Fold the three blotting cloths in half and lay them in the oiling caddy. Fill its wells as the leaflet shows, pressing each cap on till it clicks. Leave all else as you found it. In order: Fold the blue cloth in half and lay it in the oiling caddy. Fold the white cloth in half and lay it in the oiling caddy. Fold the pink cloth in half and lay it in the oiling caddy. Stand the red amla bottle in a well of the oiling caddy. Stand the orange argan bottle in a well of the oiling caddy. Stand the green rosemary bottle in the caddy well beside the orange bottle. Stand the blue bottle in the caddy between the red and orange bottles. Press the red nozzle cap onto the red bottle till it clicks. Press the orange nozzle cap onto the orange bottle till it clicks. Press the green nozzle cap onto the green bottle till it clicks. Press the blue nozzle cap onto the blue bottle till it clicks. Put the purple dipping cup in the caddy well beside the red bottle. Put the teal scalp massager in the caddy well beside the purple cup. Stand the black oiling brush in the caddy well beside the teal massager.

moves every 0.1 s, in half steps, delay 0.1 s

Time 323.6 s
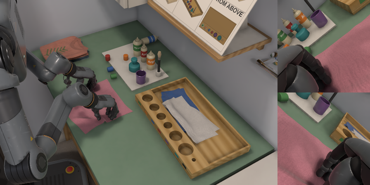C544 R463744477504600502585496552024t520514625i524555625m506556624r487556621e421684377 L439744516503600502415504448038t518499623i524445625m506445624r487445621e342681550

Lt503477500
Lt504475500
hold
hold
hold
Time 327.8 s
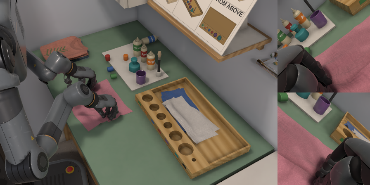C544 R463744478503600502585497552001t519535625i524552625m506552625r487551621e421684377 L440744516503600501415503448002t519468625i524449625m506449625r487449621e342681550

Rt501531487i499484493m500493495 Lt502468487i499514493m500507496
Rt504540479i498479489m500490493 L502508505t504460480i498519490m500510495
R504506500500500500500
Rt506534481m500491495
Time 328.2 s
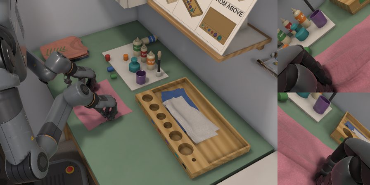C544 R463745478503600502585497552000t517541623i524549624m506549624r487548621e421684377 L440744516503600501415503448000t518464624i524450624m506452623r487453621e342681550

Li498521490
hold
hold
Lt505462480i498521489
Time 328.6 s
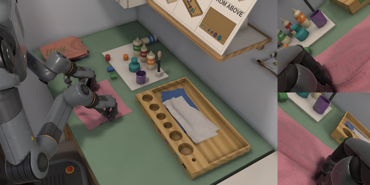C544 R463745477503600502585497552000t516542623i524549625m506549624r487547621e421684377 L440744516503600501415503448000t518463624i524450625m506452623r487453621e342681550

R502506501 Lm500508495
hold
R502504501 L500506504
R502502501 L500504504
R502500501 L501500503
R502496501 L501498503e504498506
R502492501 L501494503
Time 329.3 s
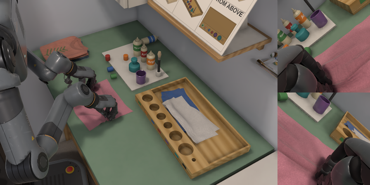C544 R464744478503600502585497552000t516543623i524549625m506549624r487547621e421684377 L440744517503600501415503448000t517462624i524450625m506452623r487453621e342681550

R500490500 L500490500t505463481
R499488497 L498488499
R499488497 L498488499
R500490500 L500490500
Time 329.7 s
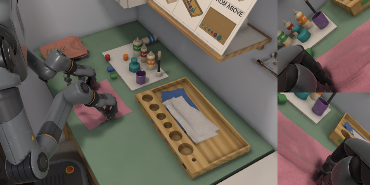C544 R464742477503600502585497552000t516543623i524549625m506549624r487547621e421683377 L440742517503600502415503448000t517462623i524450625m506451623r487453621e342680551

R500490500 L500490500
R500490500 L500490500
R500490500 L500490500
R500490500 L498488499
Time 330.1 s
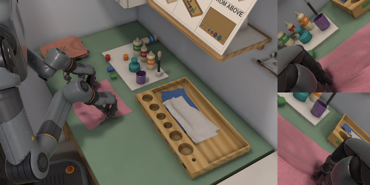C544 R463740477503600502585497552000t516543623i524549625m506549624r487547621e421683376 L440740517503600502415503448000t517462623i524450625m506451623r487453621e342680551

R500490500 L498490499
R498490499 L500492500
R500492500 L501492498
R500494500 L501494498
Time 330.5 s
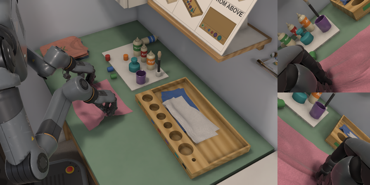C544 R463738477503600502585497552000t516543623i524549625m506549624r487547621e421683376 L440737517503600502415503448000t517462623i524450625m506451623r487453621e341680551

hold
L500498500
hold
hold
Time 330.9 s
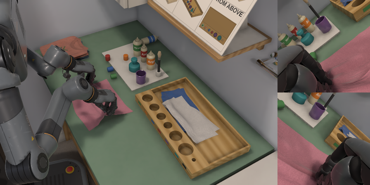C544 R463737477503600502585497552000t516543623i524549625m506549624r487547621e421683376 L440736517503600502415503448000t517462623i524450625m506451623r487453621e341680551

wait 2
R500498500
R500496500 L500498500
R500492500 L500492500
R500486500 L500486500
R500482500e508496497 L500484500
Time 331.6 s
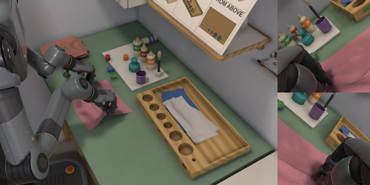C544 R463736477503600502585497552000t516543623i524549625m506549624r487547621e421683376 L440736517503600502415503448000t517462623i524450625m506451623r487453621e341680551

R500478500501500498500e509494495 L500480500501500498500
R501476498 L500476500
R501474498501502498500 L501474498501500498500
R501474498 L501474498
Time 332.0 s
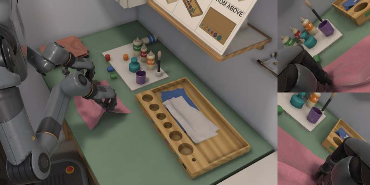C544 R463732477504600502585496552000t516543623i524549625m506549624r487547621e423682375 L440732517503600502415504448000t517462623i524450625m506451623r487453621e340679551

R502474501501500498500 L503474499503502499500e503498508
R503474499501500498500 L503474499e505498509
R503474499501502498500 L502476501501500498500e502500505
R503476499501502498500 L503476499501500498500
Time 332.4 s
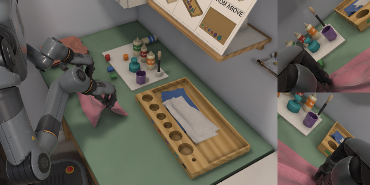C544 R464726477505600503586494551000t516543623i524549625m506549624r487547621e423681374 L440726516505600503414505449000t517462623i524450625m506451623r487453621e341679552

R502474501 L503476499502502496500
R503474499502500496500 L503474497502502496500
R505476498504502495500 L503476497503500497500
R505476498503502497500 L505476498503500497500
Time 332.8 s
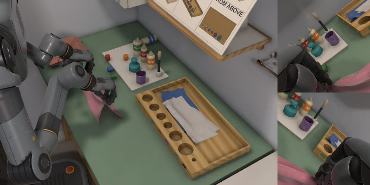C544 R464720477507600504586492551000t516543623i524549625m506549624r487547621e423681374 L441720516507600504414508450000t517462623i524450625m506451623r487453621e341679553

R506476496502500496500 L508476497502502496500
R507476494502500494500 L510476496502502494500
R509476495502502494500 L510476496502500494500
R509476495502502496500 L510476496502500496500
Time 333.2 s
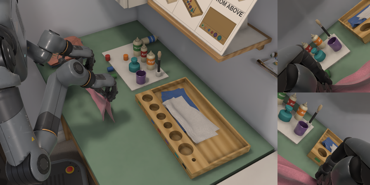C544 R466715476510599505586489550000t516543623i524549625m506549624r487547621e423680373 L442715516509599505414511451000t517462623i524450625m506451623r487453621e342680552

R511478494502502496500e509492493 L513478495503502497500
R511478494503502497500 L513478495504502495500
R510480496503502497500 L512480496
R509484495502500496500 L510484496501500498500
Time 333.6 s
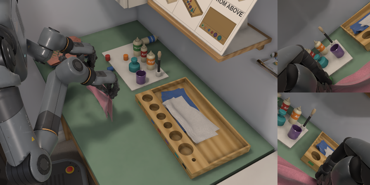C544 R468709475513599508586485548000t516543623i524549625m506549624r487547621e425679371 L445709515513599508414516452000t517462623i524450625m506451623r487453621e345682551

R506488496 L508488497501500498500
R503492497501500498500 L505492498501500498500
L503496499
hold
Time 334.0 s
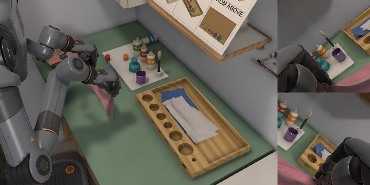C544 R470706474515598509586483548000t516543623i524549625m506549624r487547621e425678370 L447707514515599508414517452000t517462623i524450625m506451623r487453621e347684550

R500500500
hold
hold
hold
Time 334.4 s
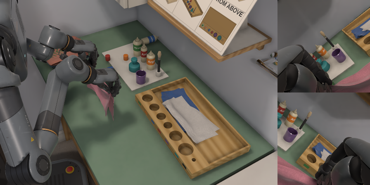C544 R470706474515598509586482548000t516543623i524549625m506549624r487547621e425678370 L447706514515599508414517452000t517462623i524450625m506451623r487453621e348684550

hold
hold
hold
hold
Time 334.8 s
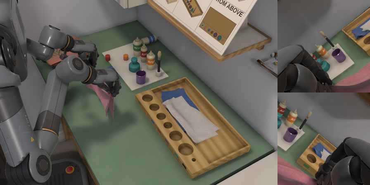C544 R470706474515598509586482548000t516543623i524549625m506549624r487547621e425678370 L447706514515599508414517452000t517462623i524450625m506451623r487453621e348684550

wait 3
R506498496 L506496496501502498500
R512494492501500498500 L512494492
R519492486 L519492486501500498500e526512494
R525490482502502496500 L527490483502500496500e534516490
